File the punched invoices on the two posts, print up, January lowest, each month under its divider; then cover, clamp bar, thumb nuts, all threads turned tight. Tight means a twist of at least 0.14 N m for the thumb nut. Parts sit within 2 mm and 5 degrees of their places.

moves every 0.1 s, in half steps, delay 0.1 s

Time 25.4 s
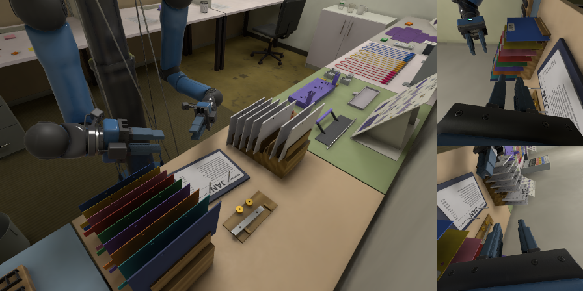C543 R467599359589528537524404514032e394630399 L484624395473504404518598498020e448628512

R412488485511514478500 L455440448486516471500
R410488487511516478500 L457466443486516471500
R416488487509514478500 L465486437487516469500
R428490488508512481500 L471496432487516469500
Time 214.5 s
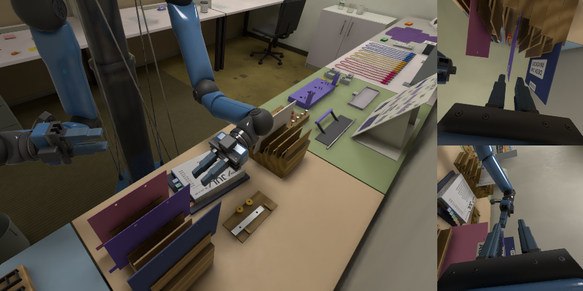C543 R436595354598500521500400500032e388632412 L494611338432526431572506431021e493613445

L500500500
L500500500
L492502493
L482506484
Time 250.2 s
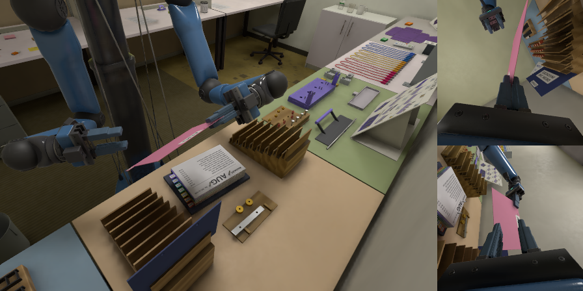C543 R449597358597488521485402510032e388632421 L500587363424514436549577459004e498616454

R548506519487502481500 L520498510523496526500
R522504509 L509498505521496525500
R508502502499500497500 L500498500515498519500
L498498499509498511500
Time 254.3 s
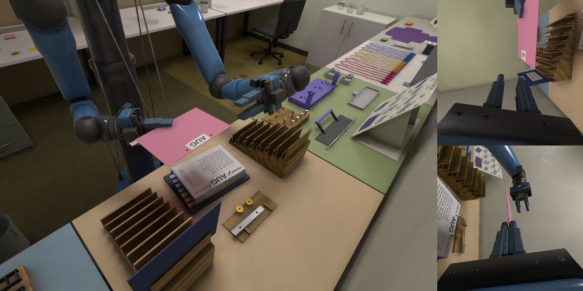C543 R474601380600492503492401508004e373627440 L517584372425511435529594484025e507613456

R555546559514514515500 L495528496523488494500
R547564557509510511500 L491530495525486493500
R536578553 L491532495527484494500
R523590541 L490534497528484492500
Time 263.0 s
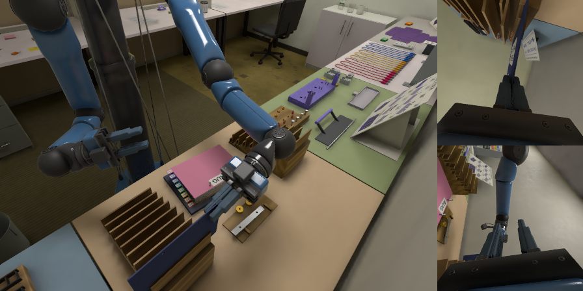C543 R458599362595476522472406520031e387631426 L501604311432526431572506431006e503584421

L512418508
L516402509
L516398509
L514402510501502503500
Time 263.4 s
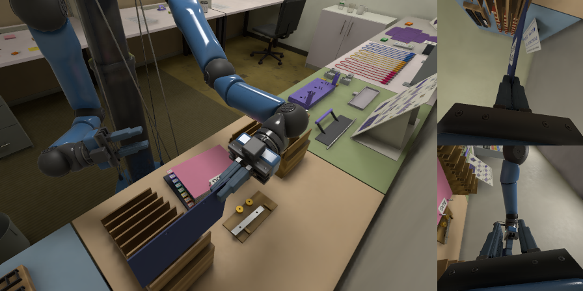C543 R458599362595476522472406520031e387631426 L504586312432526431572506431006e505583422

L512414516503500505500
L509442532508498513500
L504470549517498520500
L500488561519498525500
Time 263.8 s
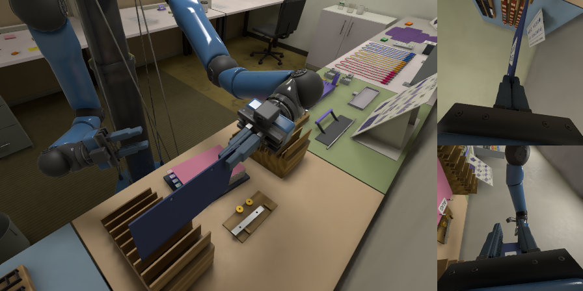C543 R458599362595476522472406520031e387631426 L507571318431525432572515432006e507580422

L498496568523498528500
L497500570522498530500
L497500570522496530500
R500500500 L497506570525496529500
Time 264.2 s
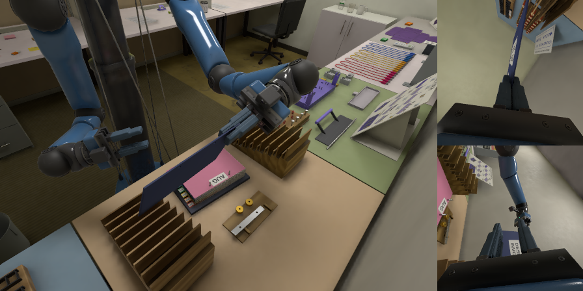C543 R458599362595476522472406520031e387631426 L506570333428522434568540439006e508591429

R502500501 L497514570525498529500
R510496503 L499524571522498530500
R515494505 L499530571522498530500
R515496505 L499530571525498529500
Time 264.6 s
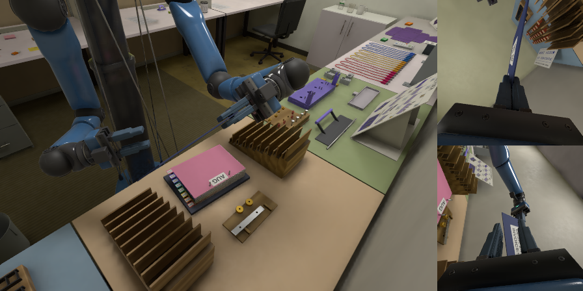C543 R459599362595476522472406520031e386631426 L506574348426518435558564451006e507602439

R510498503 L498530568525498529500
L497532562523496528500
L498532554523496528500
L498530533523498528500
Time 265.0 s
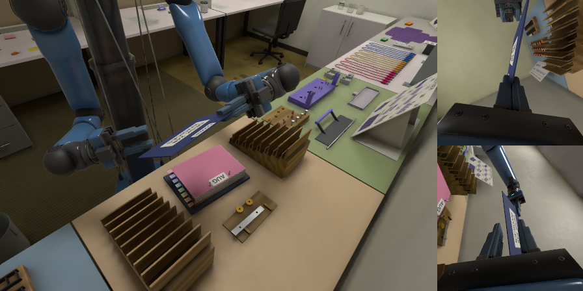C543 R461599363595476522472406520031e386631426 L505581363424513436544583466006e503612450

L500526513521498527500
L501518503515498519500
L500512500509498511500
L500504500505498506500
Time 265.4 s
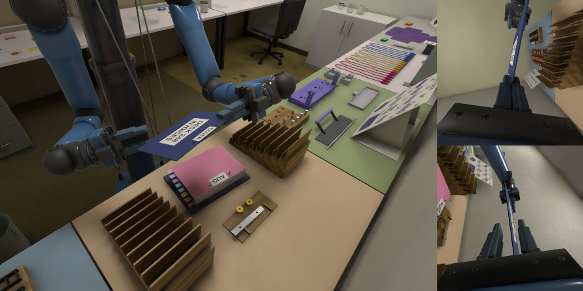C543 R461599363595476522472406520031e386631426 L506586366423509436529593478006e501616455

hold
hold
hold
R512496502
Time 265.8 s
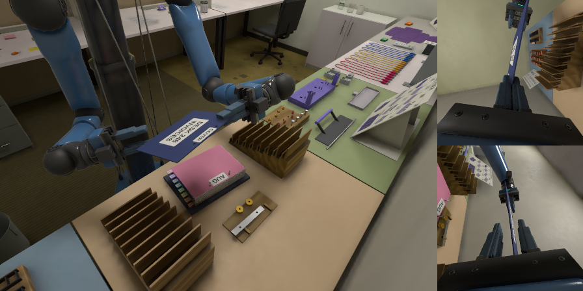C543 R461599363595476522472406520031e386631426 L505586366424509436528594480006e500616455

R525492506
R549488511502500501500
R567484514
R557486513501500498500
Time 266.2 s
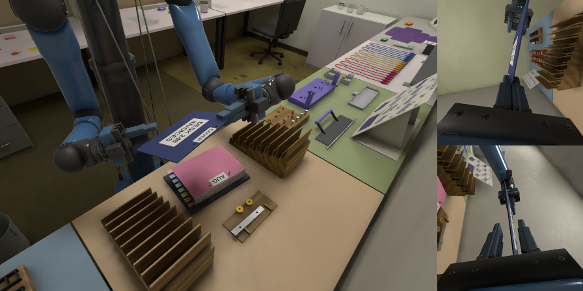C543 R469597365595476522472406519031e385631425 L505586366424509436528594480006e500616455

R533492508
R514496502
hold
hold
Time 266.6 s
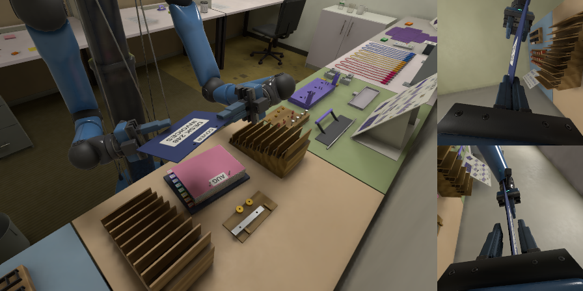C543 R476595366595476522471406519031e385631422 L506586366424509436528594480006e500616455

R499500502500500500468
hold
hold
hold
hold
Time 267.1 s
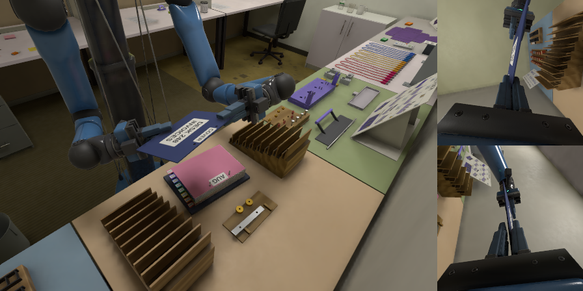C543 R476595366595476522471406519007e385631422 L506586366424509436528594480006e500616455

hold
L499500502500500500520
R500498500
hold
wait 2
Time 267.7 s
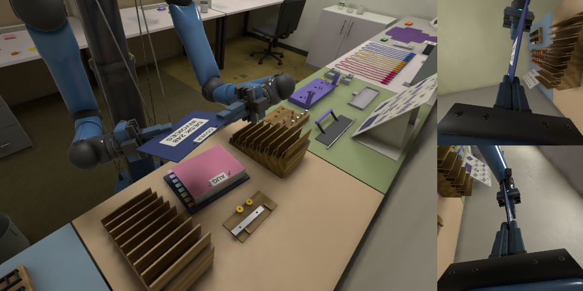C543 R476595366595476522472406519006e385631422 L506586366424509436528594480011e500616455

hold
L502498501
L513494506
L529492515
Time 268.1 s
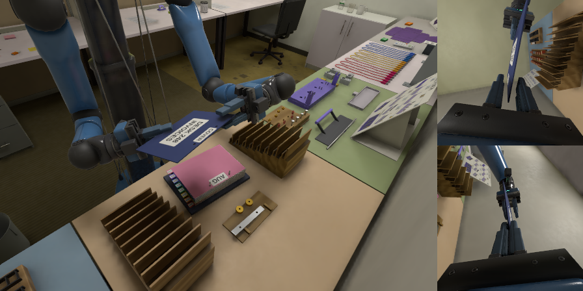C543 R475595366595476522471406519006e385631422 L506586366424509436528594480026e500616455

R499500502 L550488528
R496502505 L561484534
R485510514503504505500 L543488524
R476518524508508509500 L516494509
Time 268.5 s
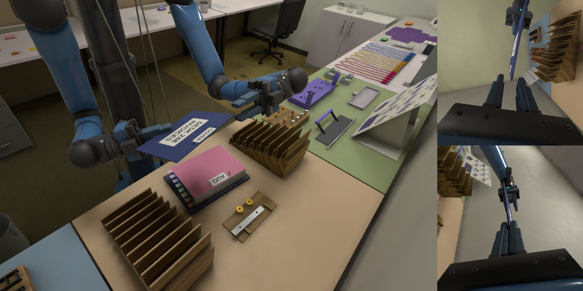C543 R475596367595476521472406519006e385631423 L517583372424509436528594480026e506613456

R478520537514514515500 L501498503
R489522549517518520500 L497500501503500499500
R518520558517520520500 L498506499507496498500
R544518562517520520500 L498512499511492497500
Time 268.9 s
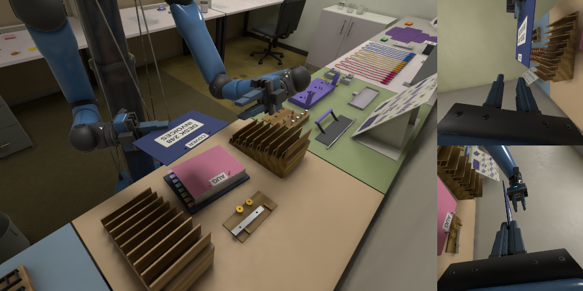C543 R472601376599487507486402511006e377628437 L517583372424510436528594481026e507613456

R554528563517516518500 L496520499516490497500
R552544560514514517500 L493526496521488494500
R545560556509510511500 L491530495525486493500
R536576551505506506500 L491532495527486494500
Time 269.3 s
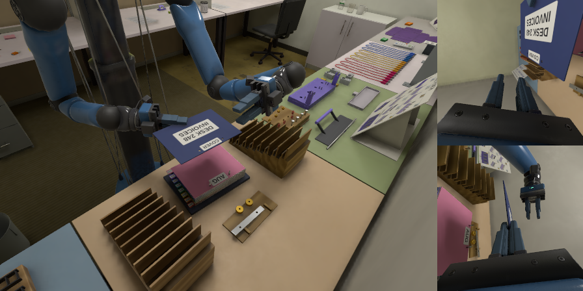C543 R483608390600500494501400501006e360625437 L517588372430522432532595497026e505614457

R525588541 L490534497527486494500
R509594526 L492534500530484492500
R498592514 L492534500530482492500
R494582506 L492536498530482492500
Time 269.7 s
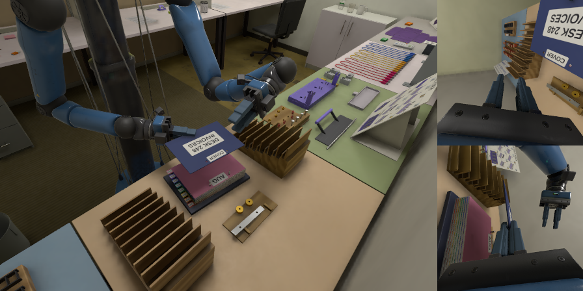C543 R487628397600502493502400499006e354624429 L515596371440540431536591521026e502616458

R494558505 L492536500530484492500
R497528501500500500500 L492532500528484492500
R499510502 L494526500523486494500
L496516501516492497500
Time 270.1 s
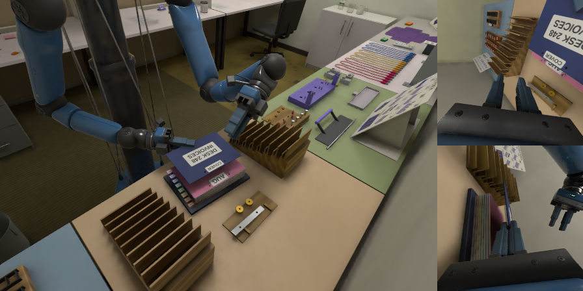C543 R486639398600502493502400499006e353624429 L513603371452558434536582545026e498617457

L497508501
hold
L500500500500500500500
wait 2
R504500493
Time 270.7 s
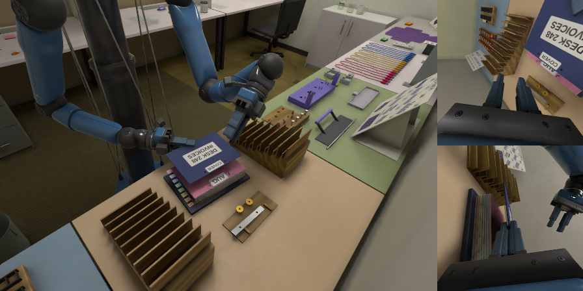C543 R486639398600502493502400499006e353624428 L513605371454562436536579550026e497618456

R511504485
R518506476503500499500
R522506471
R515504479503502499500
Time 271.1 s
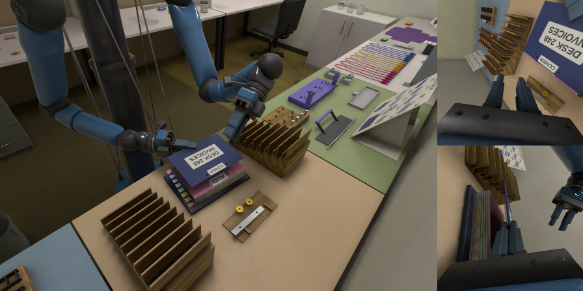C543 R488640395600502493502400498006e357625429 L513605371454561436536579550026e497617456

R505504491
R501506498500500500500
R500510500
R500510500503500503500
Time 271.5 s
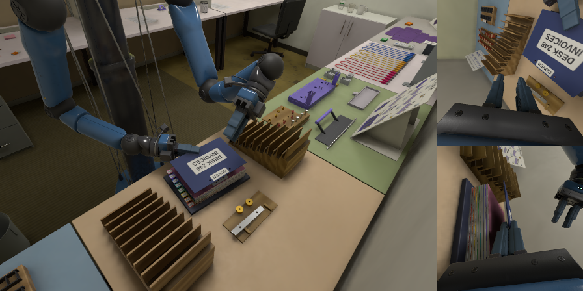C543 R491641392600502492502400497006e360626429 L513605371454561436536579550026e497617456

R501508498506500506500
R500504500510500507500
R500500500512500508500
R500498500508500507500
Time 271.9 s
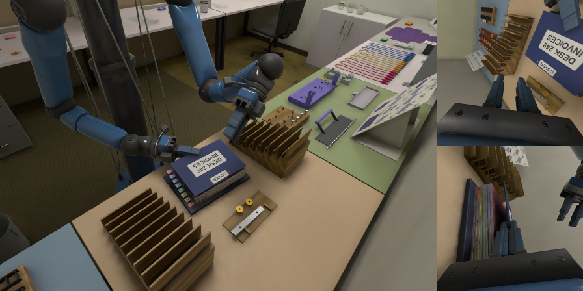C543 R491643392600506493505400492006e360626429 L513605371454561436536579550026e497617456

R501498498505500504512
hold
hold
hold
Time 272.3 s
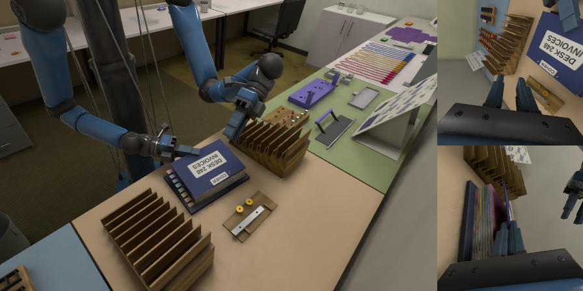C543 R491643391599510493509401488006e361626429 L513605371454561436536579550026e497617456

hold
hold
hold
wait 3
R489498503
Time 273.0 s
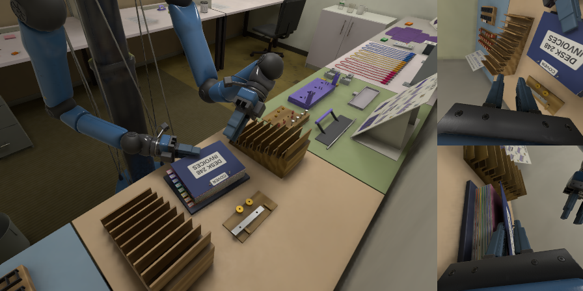C543 R491643391599510493509401488018e361626429 L513605371454561436536579550026e497617456

R476496503
R453494504500498500500
R436492505500496500532
R446494506
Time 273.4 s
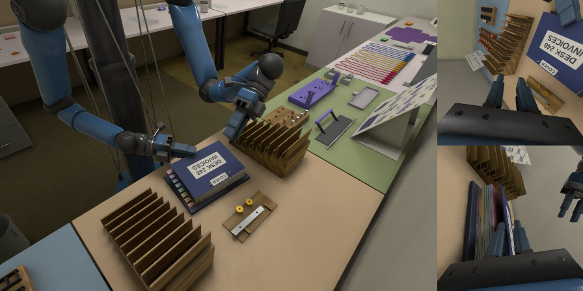C543 R485642392599510494509401488018e357624433 L513605371454561436536579550026e498617456

R469496505500498500500
R487498502
hold
hold
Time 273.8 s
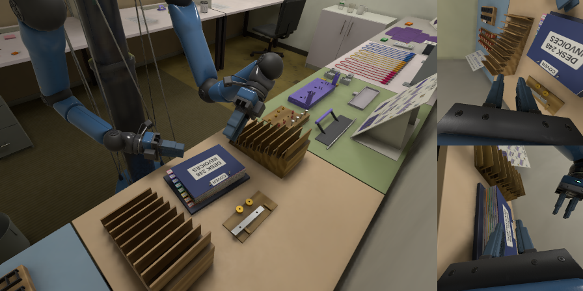C543 R477641393599510495509401488032e353621440 L512605371454561436536579550026e497617456

hold
hold
hold
R500496500 L500496500
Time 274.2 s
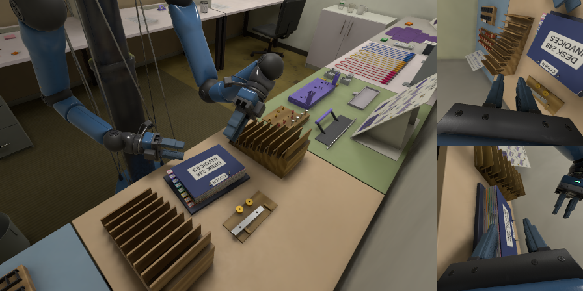C543 R477641393599510495509401488050e353621440 L513605371454561436536579550026e497617456

R500486500e500486500 L500486500e500486500
R500472500e500470500 L500470500e500470500
R500458500e500460500 L500458500e500460500
R500448500e498458499 L499450502e503456497
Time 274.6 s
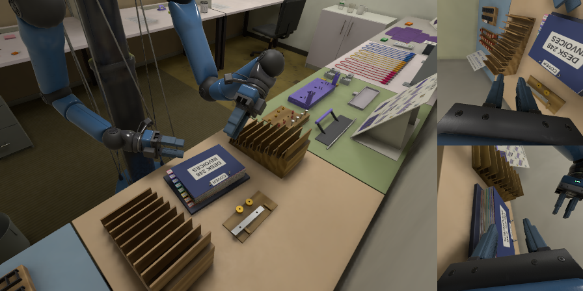C543 R477638393599510495509401488050e353618440 L513601371454561436536579550026e498614456

R500450500e498458499 L500450500e503456497
R500454500e498458499 L500454500e501458498
R500458500e500458500 L500460500e500460500
R500460500e500460500 L500460500e500460500
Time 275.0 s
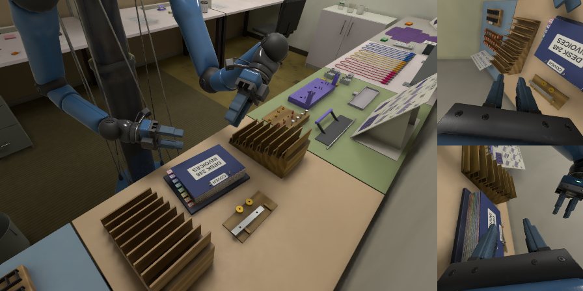C543 R477627393599510495509401488050e353609440 L513591371454561436536579550026e498604455

R500462500e500460500 L500460500e500460500
R500460500e500460500 L498460499e499460502
R500460500e498460499 L498462499e497460501
R500460500e498460499 L499462502e499460502
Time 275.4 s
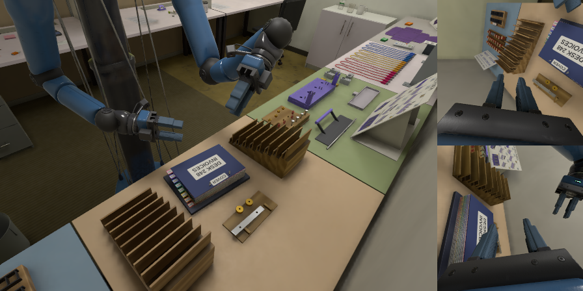C543 R477618393599510495509401488050e353600440 L513582371454561436536579550026e498595455

R500468500e500460500 L499466502e497462503
R500480500e501468498 L500480500e496472505
hold
L500498500
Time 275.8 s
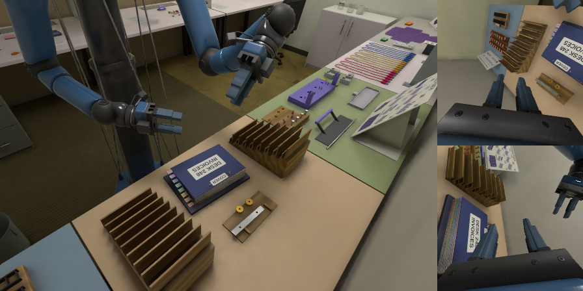C543 R477611393599510495509401488050e354591440 L513575371454562436536579550026e498588456

hold
hold
hold
B500500497
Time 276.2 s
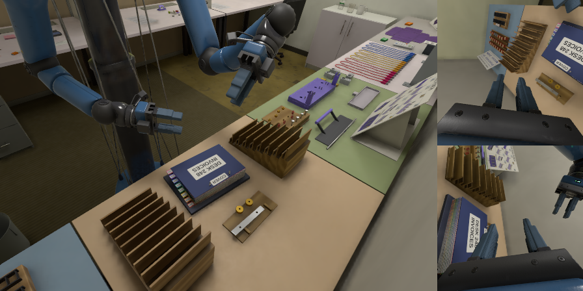C543 R477611393599510495509401488050e354591440 L513575371454561436536579550026e497588456

B500499488
B500499473
B501498457
B501498445
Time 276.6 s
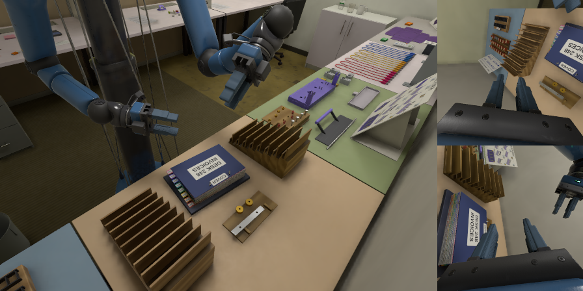C543 R473611389599510490509401487050e352591442 L507575366450561439539579547026e497588452

B501498437
B501498433
B501498431
B501498435
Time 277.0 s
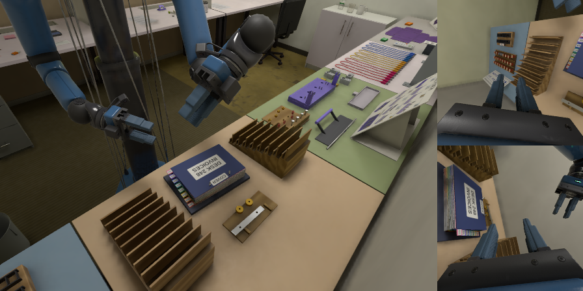C543 R455611377595510470506401486050e348591453 L484575347439561450548579539026e492587436

B501498443
B501498454
B500499468
B500500484
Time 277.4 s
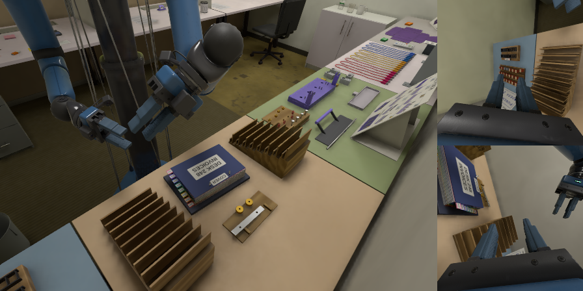C543 R439611371589510455504401485050e346591464 L463575337432562461553579531026e485587421

hold
hold
hold
hold
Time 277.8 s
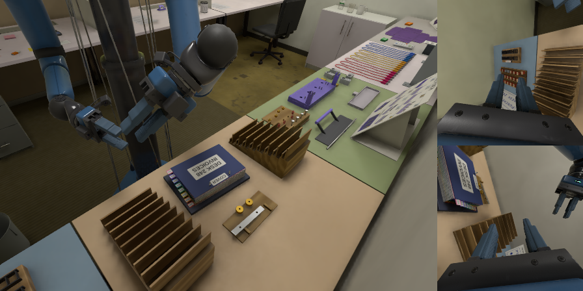C543 R438611371588510454503401485050e346591465 L461575336431561462554579530026e483587419

hold
hold
hold
hold
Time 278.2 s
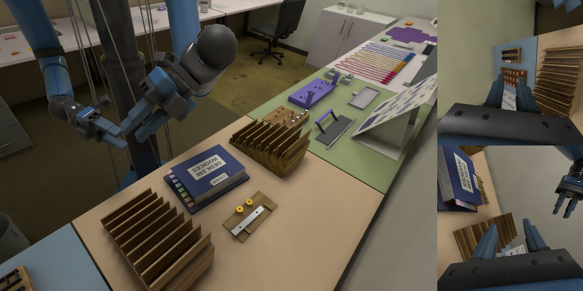C543 R438611370588510454503401485050e346591465 L461575336431562462554579530026e483587419

L502500501500500500504
L505504497499500497500
L511510491495502494500
L525524481493504489500
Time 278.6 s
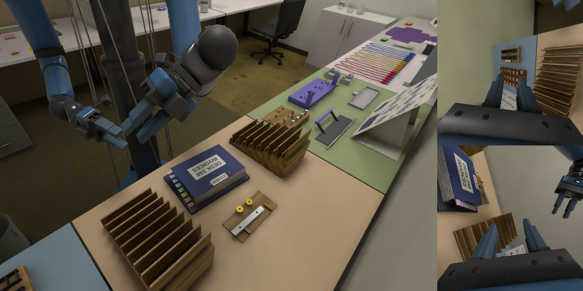C543 R438611371588510454503401485050e346591465 L462576336432562461555578529030e483587419

L540538473489506482500
L551548472486508477500
L554552473487508475500
L556552475487510475500
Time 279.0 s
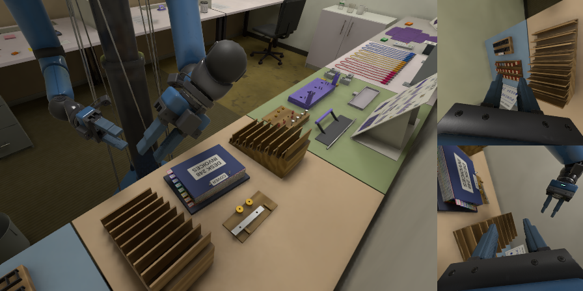C543 R438611371588510454503401485050e346591465 L471585330439568459567572519030e485587418

L557554478489512474500
L556556482490514472500
L557556486492516472500
L557556491494516473500
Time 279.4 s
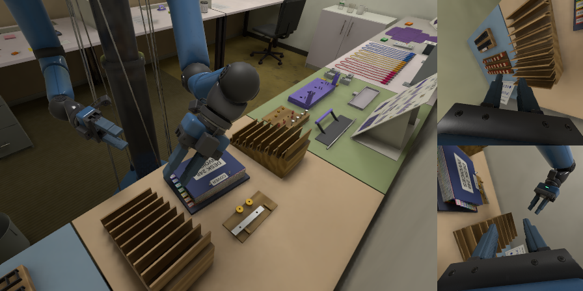C543 R438611371588510454503401485050e346591465 L484597325449576459581558506030e487586417

L558556495494518473500
L557556499494520471500
L556554501496520472500
L557554505498522472500
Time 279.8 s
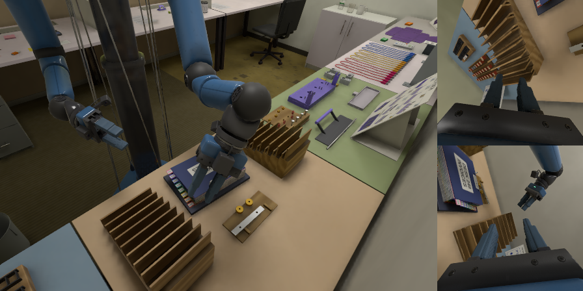C543 R438611371588510454503401485050e346591465 L496610324460584463591540491030e490584417

L556554509500524473500
L555554513501526475500
L552552516501526475500
L551550518501526475500
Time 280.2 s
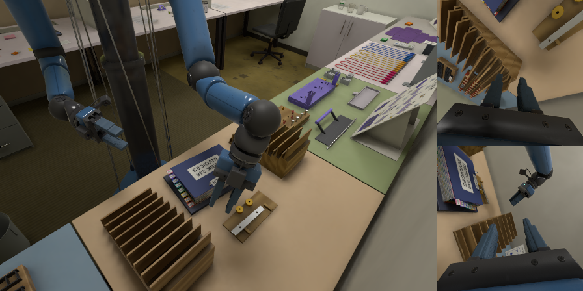C543 R438611371588510454503401485050e346591465 L509622327470590470594522473030e492583416

L550548522505528478500
L549546524507528479500
L547546525507528479500
L544544528506530481500
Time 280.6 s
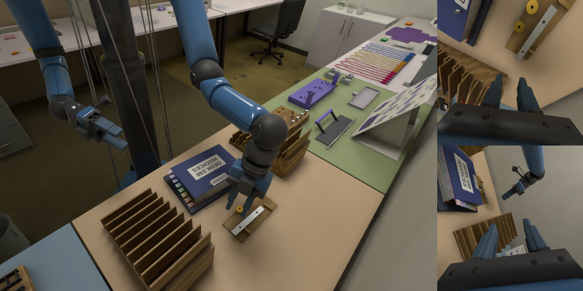C543 R438611371588510454503401485050e346591465 L520633332480596478588508454030e495582415

L543540530507530483500
L541538531509530484500
L537534528509528486500
L527524521505520489500
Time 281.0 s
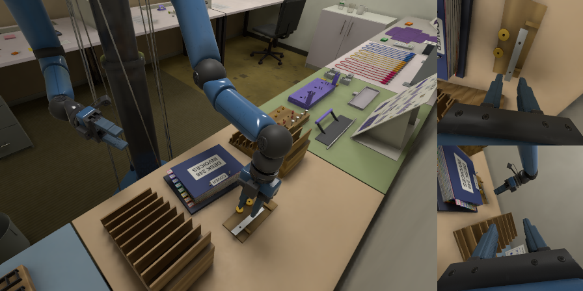C543 R438611371588510454503401485050e346591465 L529642338488599488576502435030e497581415

L513512512504510495500
L505506506
hold
L500500500501500498500
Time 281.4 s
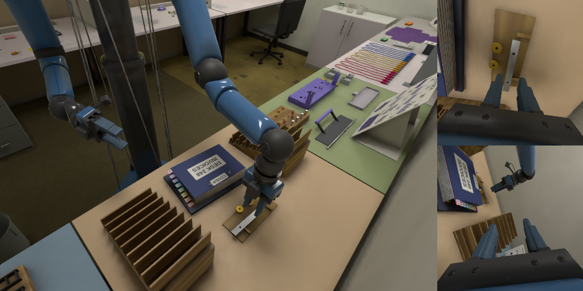C543 R438611371588510454503401485050e346591465 L532645341490599491571501430030e498580415

hold
L497498501500500500500
hold
L500500500
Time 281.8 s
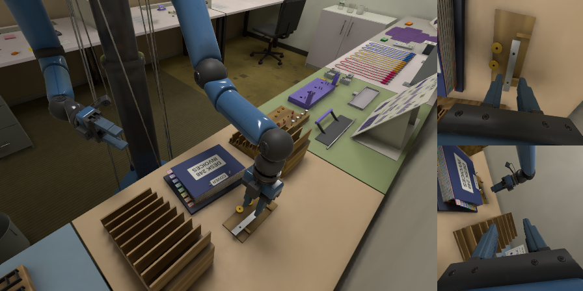C543 R438611371588510454503401485050e346591465 L532644341491599491571500429030e498581415

hold
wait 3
L499504502
L499514502
L499532502
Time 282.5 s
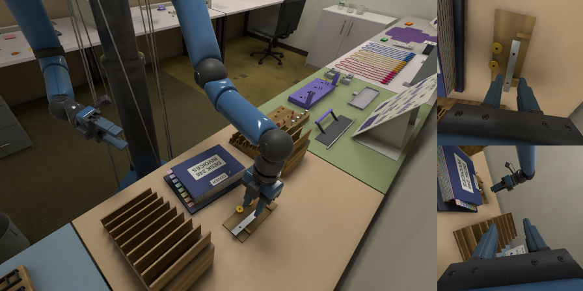C543 R438611371588510454503401485050e346591465 L532645341491599492571500429030e498580415

L500546500
L500552500
L500550500
L500536500
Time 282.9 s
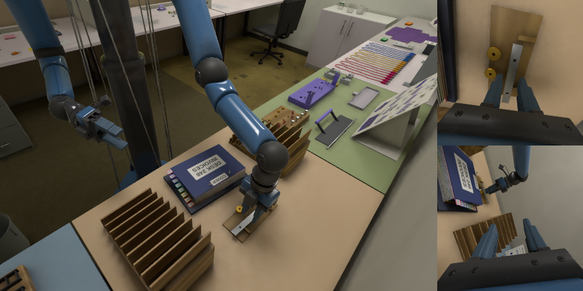C543 R438611371588510454503401485050e346591465 L532656341491599492571501429030e499579414

L500518500
L500508500
hold
hold
